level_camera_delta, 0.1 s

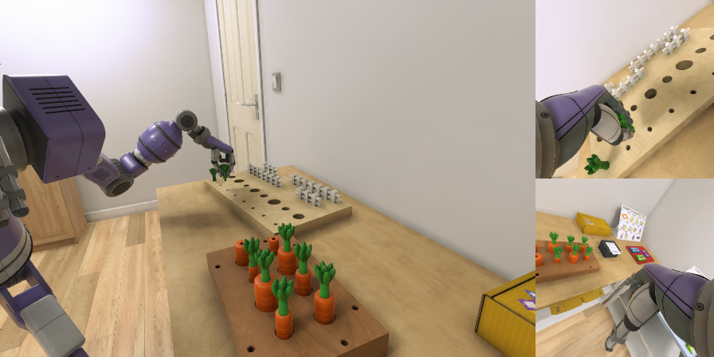R -315 108 297, 0 100 0, 84 0 -55, 96, tips 15 -12 123, 21 106 124, 4 106 125, -13 107 122. L -169 301 970, 0 100 0, -92 0 -38, 4, tips 16 -35 124, 24 -55 126, 6 -54 125, -10 -40 63. Base. Camera 391, -2 32 95, 100 5 0

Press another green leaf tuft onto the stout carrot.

R500500500 L541488454500496500496t501490497i498505498m499507497r500500497 B500500500
